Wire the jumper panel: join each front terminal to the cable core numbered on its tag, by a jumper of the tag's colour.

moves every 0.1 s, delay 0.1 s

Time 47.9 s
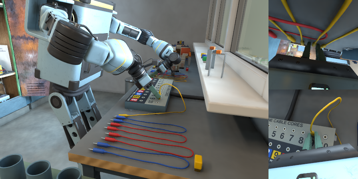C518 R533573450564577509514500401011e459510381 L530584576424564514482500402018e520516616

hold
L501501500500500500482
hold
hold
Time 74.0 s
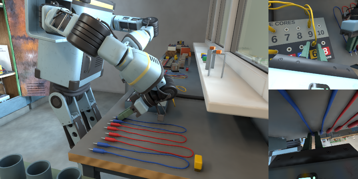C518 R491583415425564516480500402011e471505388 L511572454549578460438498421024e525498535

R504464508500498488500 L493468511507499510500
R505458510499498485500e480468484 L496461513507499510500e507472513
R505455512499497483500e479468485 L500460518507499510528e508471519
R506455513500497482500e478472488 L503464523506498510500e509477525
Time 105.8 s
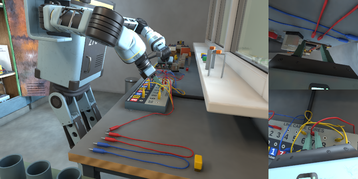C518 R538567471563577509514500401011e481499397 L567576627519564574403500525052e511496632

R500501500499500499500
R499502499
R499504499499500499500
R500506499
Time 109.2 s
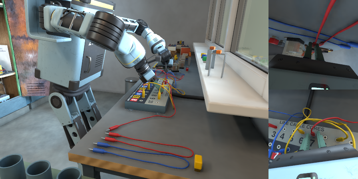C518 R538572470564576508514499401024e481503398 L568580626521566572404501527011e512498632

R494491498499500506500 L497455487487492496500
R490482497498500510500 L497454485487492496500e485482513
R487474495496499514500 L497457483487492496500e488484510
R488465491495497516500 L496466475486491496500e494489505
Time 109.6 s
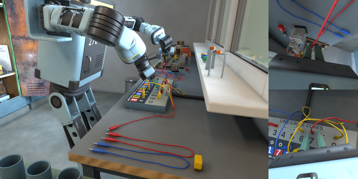C518 R536568470558581507514498401024e482497397 L567561621518577561402511516011e505491638

R488462487494496518528 L493478467486491496500e499494501
R487463482493495518500 L492486457486492495500e505495495
R483471476492494518500 L491494451486492495500e509496492
R478486469493494518500 L490498448485491496500e512497489
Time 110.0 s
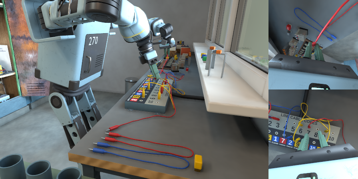C518 R530553464536593502521494402039e480480396 L565549607517587546402520500011e504487639

R475498462493495518500 L491498447485491496500
R474502458493495517500 L491497447485492496500
R472504457492494517500 L490498448486492496500
R472504458492494517500 L490497449486491495500
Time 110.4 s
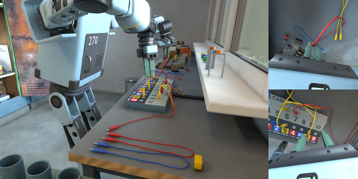C518 R520550449512599494531490405052e473476390 L560548584518594529404524483011e509486634

R473504458492495518500e487498490 L491497448485491495500e513498487
R473504458493495518500e488498491 L491498448485492496500e513497485
R473504458493495517500e487501491 L491497449485492496500
R473503458492494517500e488502492 L491496448485491495500
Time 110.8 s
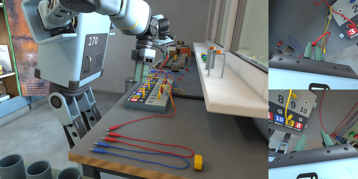C518 R508552431487598483542489410052e466476385 L556548562522597511409525465011e515486628

R473504458492494517500e490503493 L490498448486491495500
R474507460492495517500e493505494 L490498448486492495500
R476512463493495517500e497507497 L491497449485492495500
R480521469493494517500 L491496449485491495500
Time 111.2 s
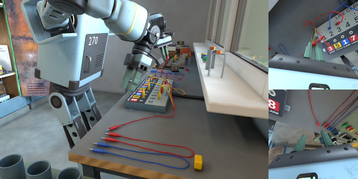C518 R497554412465589470552491415052e462478382 L552546539529595493417522449011e522487619

R484531475492494517500 L491497449485491495500
R486539479492495517500 L491500449486492496500
R489537482493495515500 L492501451486492495500
R492529487495496511500 L493511458485492495500
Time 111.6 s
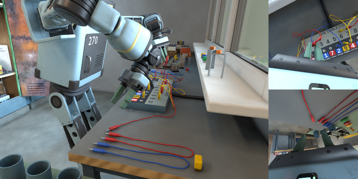C518 R489567401447573457560497420052e467485384 L547545517538590477426514435011e528490607

R494519492497497507500 L494522467485492495500
R498509496 L496533479487493496500e502530489
Re503499502 L498540487489494496500e498532494
R500500500 L499538493493496497500
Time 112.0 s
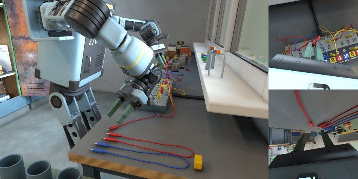C518 R486576396441564451564500423052e471492387 L545553502547581464435504424011e531500598

L500530497496498498500
L500522500
L500513500
L500506500
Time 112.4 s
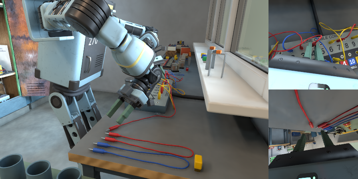C518 R486576396441565451564500423052e471491387 L544567499551576460438500421011e529511597

hold
hold
hold
L500501501499500501500
L500503501498500501500
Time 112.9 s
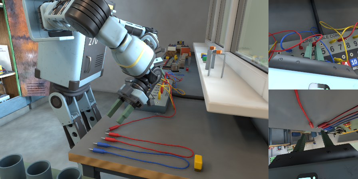C518 R486576396441565451564500423052e471491387 L544568499550577460438500422011e529512597

L500505501
L500507501499500500500
L500508500
L500507500
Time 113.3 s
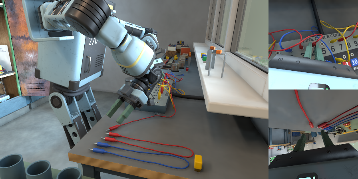C518 R486576396441565451564500423052e471491387 L544571500550576458438498422011e528514598

hold
L500503501
hold
hold
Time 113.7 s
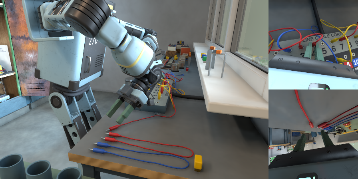C518 R486576396441565451564500423052e471491387 L544572500550576458438497422011e528514598

R500503500500500500467 L500507501501499501500
R500506500 L500512501e501502496
R500509500 L500515501502500502500
R501512500500499501500 L500515501
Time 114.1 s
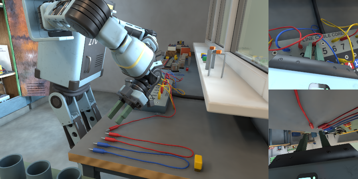C518 R486577396441565451564500423032e472492387 L544573500550576458438497421011e528515598

R501514500
R501514500
R501511499 L500505501501500501500
R501507499 L500500501500500501500
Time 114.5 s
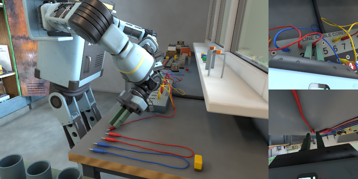C518 R486583396441564451564501423019e473496389 L544574500550576458438498422011e528515598

L500499501
R501503500500500499482 L500499501500499500500
hold
hold
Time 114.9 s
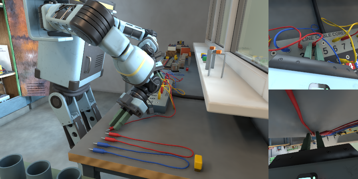C518 R486584396441564451564500423015e474497389 L544574500550576458438497421011e528515598

hold
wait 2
R501498500 L500499501501500500513
R501492501501500498500
R501480503502501496500 L500499501500500500500
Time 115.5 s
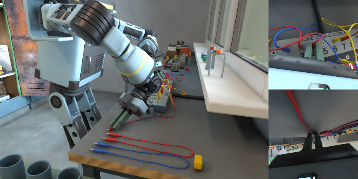C518 R486584396441564451564500423011e474497389 L544574500550576458438497421015e528515598

R502468506503502493500 L499499500
R504459510505503490500e480470486 L497496501502500502500
R505455512506504488500e476468486 L495491504504500505500
R505455514506505487500e474472487 L493481507506501508500
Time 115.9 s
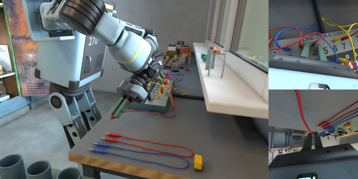C518 R488571399447572455562497422011e467487384 L544573500549577459438498421024e528514598

R506458516506505486500e475477489 L492473510509502510500
R508467523506504486500 L493465512512503511500
R512477532506504486500 L495460515514504512528
R516487540506504486500 L497462519515504512500
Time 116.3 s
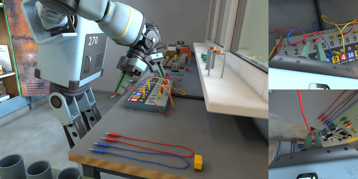C518 R491552408464587467555491417011e457476380 L541560505535589471436500423024e531499598

R518494545506505486500 L498469524515505512500
R519498548506505486500e518495511 L497482533515506512500
R519498549507504486500e519494513 L497494542515505511500e495486516
R519498549507504486500e519495514 L496502547515505511500e493491519
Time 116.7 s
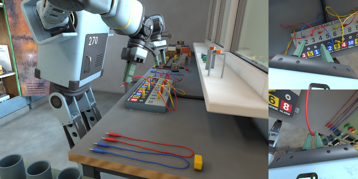C518 R498549425479595476548488413011e462475383 L540549515520597487430505429052e531491600

R519498549507504485500e520496515 L497503548515505511500e492494519
R519499548507504485500e521498517 L496505548515505512500e493498518
R519498548507504485500e522498519 L496505549515505512500e493499517
R520497548506504485500e523498521 L497504549515506511500e493499516
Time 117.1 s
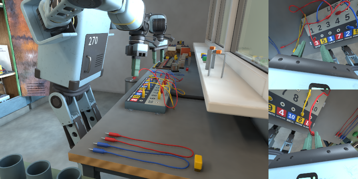C518 R506548447498599486540488409011e471473390 L538551536503600508424508436052e528488608

R520497548506504485500e524499524 L497505549515506511500e493500514
R519497549507504485500e523500526 L497505548515505511500e493501513
R519497549507504485500e523500528 L496505548515505511500e493500512
R519497548507505485500e523501531 L496508546515505511500e495495508
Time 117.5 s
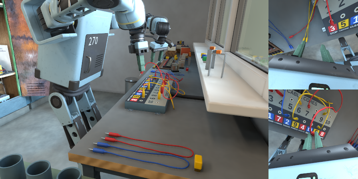C518 R514546468519598495531489406011e481472400 L537552557488595530417508444052e524488615

R519498548507505486500e523503533 L497514542515505511500e499492501
R520498548507504485500e522504535 L498523535515506511500e505497492
R519500545506504485500 L499532528515506511500e509509485
R516510538506504485500 L499537524515505510500e510519482
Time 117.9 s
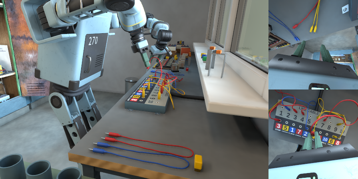C518 R523545492542591503522493403011e494474419 L536561577476580554411504454052e525488614

R514520531506504485500 L499537521514505509500e509522481
R509531522506503487500 L499530515510504507500e507519484
R505537514505503489500 L499519509506502505500
R502535507504502493500 L499509504503501502500
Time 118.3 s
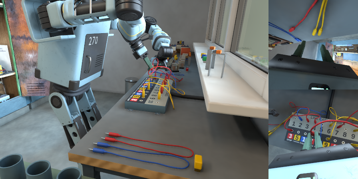C518 R528553504558581507516497401011e498481428 L535574584470567568408501460052e528495608

R501529503502501496500
R501520500
R500513500
hold
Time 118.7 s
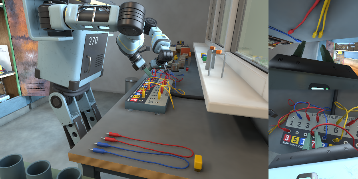C518 R529566506564576509514500401011e500493431 L535576585470564571408500461052e528497607

hold
R500500499
hold
hold
R499501500
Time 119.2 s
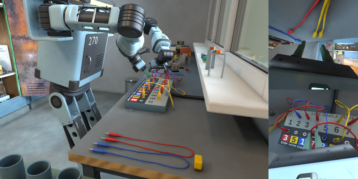C518 R529567506564577509514500401011e500494431 L535576585470564570408500461052e528497607

R499502501501500499500
R499503501
R499503500
R500505500
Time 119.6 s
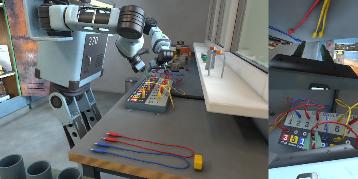C518 R528568506564576509514501401011e500495431 L535576585470564570408500461052e528497607

R500506500
R500506500
R501505499e501500502
hold
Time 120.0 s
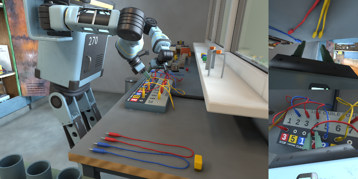C518 R528570506564576510514501401011e500497431 L535576585470564570408500461052e528497607

R501503499
L501500500
hold
R501503499 L501500500500500500465
R500508499 L501501500502500497500
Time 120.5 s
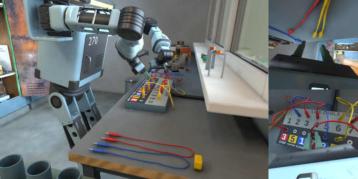C518 R528570506565576510514501401011e500496431 L535576585470564570408500461051e528497607

R500513499500500502500 L501501500503500493500
R500515499 L500502500505501489500
R500516499499500503500 L501503500506501486500
L502504499507500485500
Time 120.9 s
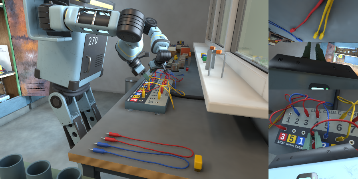C518 R528573506565576510514501401011e500498431 L535577585478564574409514462017e528497606

L502503499507500484500
R500505499500500502500 L502503500507501484500
R500500499500500501500 L502503500507501485500
R500499499 L501502500505500487500
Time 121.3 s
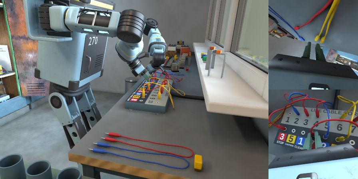C518 R528573506565576510514501401011e500499431 L535578585494559580415539465017e530498603

L501501500504500491500e502500492
L502503501502500495500
L503505501
L501505501
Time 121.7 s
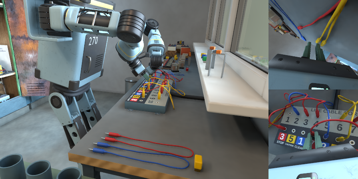C518 R528573506564576510514501401011e500499431 L536580585501556583420550467017e531499600

L499503499
L496503498
L494505497500500501500
L496505498498500507500
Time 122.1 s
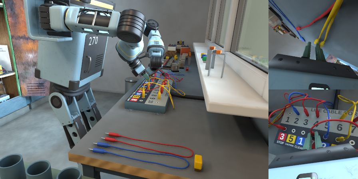C518 R528573506564576510514501401011e500498431 L535581585500556583420550467017e531500600

L500505499494500513500
L501506500492500516500
L502506501492500517500
L502507501492500517500
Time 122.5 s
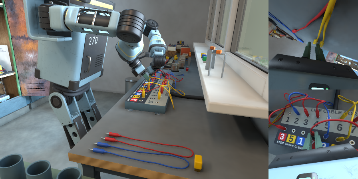C518 R528573506564576510514501401011e500498431 L535582585490560579412532464016e530500601

L502506500492500516500
L501505500493500516500
L501504500494500515500
L500503500496500509500
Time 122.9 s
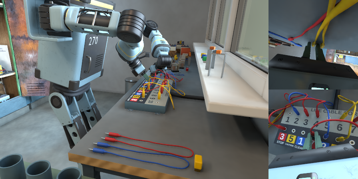C518 R528573506564576510514501401011e500498431 L536584585474564572408506462017e529501603

hold
hold
L499502500500500500483
hold
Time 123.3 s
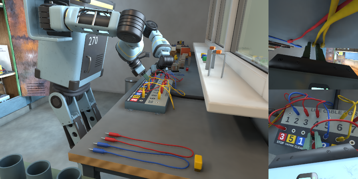C518 R528573506564576510514501401011e500498431 L536584585471564571408500462017e529502604

hold
L498502499499500500500
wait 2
R500499499500500499513 L498497499
L498491498498499499500e500491504
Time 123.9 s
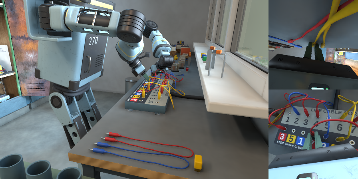C518 R528573506564576510514501401011e500498431 L536584585471564571407500462011e529502604

L501478496496498496500
R499499501 L502466493493498494500
R497496500499501503500e501492502 L503457489489497492500
R494492499499501506500e501487500 L503454487487496491500
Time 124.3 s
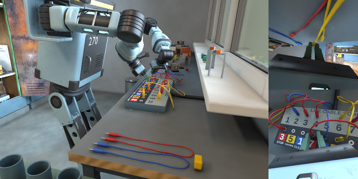C518 R528573506565576510514501401024e500498431 L537576583473570566408502460011e528495609

R491483497499500509500e499480495 L505453485487495490500
R489475494499500512500 L505456482487495490500
R490464491499501514500 L508464473486495490500
R492461486500503515528 L511475465486495490500
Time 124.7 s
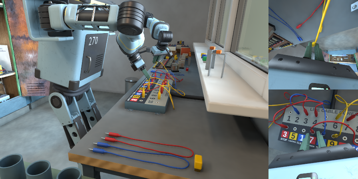C518 R525565504555583509513501401024e499490429 L539556577481585549412507453011e522484619

R492464479500503515500 L515485456486496489500e505490490
R491472471500503515500 L517490450485496488500e508492485
R488485462501503515500e480486464 L517492448485495489500e509495483
R485496455501503515500 L517492449485495489500
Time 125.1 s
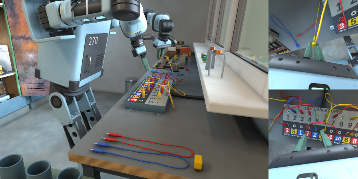C518 R521550496536593507509504400052e494479418 L544548559493596529417510446011e523480615

R484501452501503515500 L513493448485495488500
R484503450500503515500 L508495448485495488500
R484503450500503515500 L501497448485496489500
R484503450500504515500e470504467 L495499448485496489500e508500481
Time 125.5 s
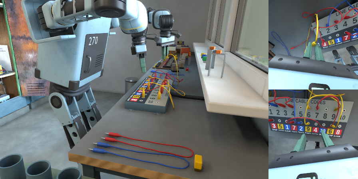C518 R515549475515599507504507400052e483479400 L550545536508599507423511437011e527480608

R484504450500504515500e470503471 L491500448486495489500e508500478
R484503451501503515500e470504474 L490500448486495488500e508503475
R484502450501503515500 L490500448485496488500e508505473
R484504450500503515500 L490504450485496489500e508509471
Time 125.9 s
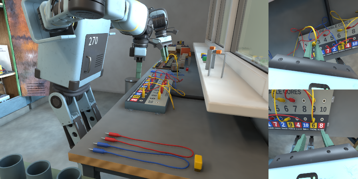C518 R508551453494599508497508400052e469481386 L547544513525596487429509430011e531480598

R485503451500503515500 L492512457486496489500
R485502451500503515500 L494522465486496489500
R485503450500503515500 L496534476487496490500
R485502450500503515500 L497540485489496491500
